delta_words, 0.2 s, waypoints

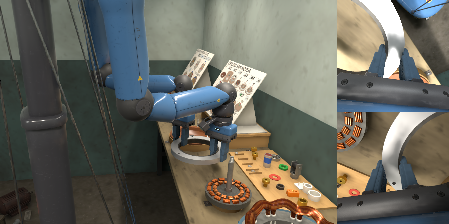R 184 437 829, -1 100 0, -76 -1 65, 29. L 57 436 942, 0 100 0, -78 0 63, 28. Base. Camera 515, 1 32 95, 100 -2 0

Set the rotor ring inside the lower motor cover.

R left 2 up 13 away 26 cw 5 close 28 L right 4 up 12 away 35 cw 6 close 28 B500500500
